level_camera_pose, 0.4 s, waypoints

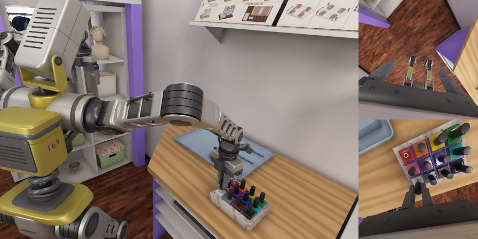R 190 537 596, 0 100 0, 53 0 -85, 16. L -439 294 1000, 0 100 0, 98 0 -20, 110. Base. Camera 628, 2 43 90, 100 -5 0
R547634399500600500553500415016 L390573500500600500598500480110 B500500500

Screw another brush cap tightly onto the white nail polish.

R547637399501600500553500415009
